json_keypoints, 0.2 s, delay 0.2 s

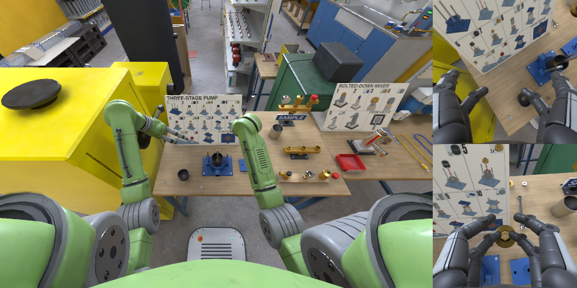R 602 -119 190, 66 -5 -75, -6 -100 1, 30, tips 18 -23 147, 18 23 146, -18 13 148, -18 -13 148. L 527 214 231, 41 -29 -86, -57 -82 0, 126, tips 18 85 141, 18 -84 142, -18 -39 147, -18 39 147. Base. Head 0 55. Camera 105 1 751, 57 0 -82, 0 -100 0
{"right": {"points": [523.0, -113.3, 279.7, 603.8, -94.5, 189.5, 600.7, -144.1, 190.1], "thumb": [18.4, -22.6, 146.7], "index": [18.4, 23.0, 146.5], "middle": [-18.4, 13.4, 147.7], "ring": [-18.4, -13.2, 147.7]}, "left": {"points": [477.6, 248.1, 334.5, 485.2, 153.6, 230.9, 568.8, 273.4, 230.8], "thumb": [18.4, 85.5, 140.9], "index": [18.4, -84.2, 141.7], "middle": [-18.4, -38.9, 146.7], "ring": [-18.4, 39.2, 146.6]}, "base": [0.0, 0.0, 0.000], "head": [0.001, 0.959]}

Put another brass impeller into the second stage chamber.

{"right": {"points": [454.6, -52.4, 305.4, 534.3, -29.9, 215.0, 533.4, -79.9, 215.7], "thumb": [18.4, -22.8, 146.8], "index": [18.4, 22.5, 146.5], "middle": [-18.4, 0.0, 142.1], "ring": [-18.4, 0.2, 142.1]}, "left": {"points": [477.4, 247.9, 334.7, 485.3, 153.6, 231.0, 568.7, 273.2, 231.1], "thumb": [18.4, 86.2, 141.2], "index": [18.4, -85.0, 142.0], "middle": [-18.4, -38.8, 146.8], "ring": [-18.4, 38.8, 146.4]}}
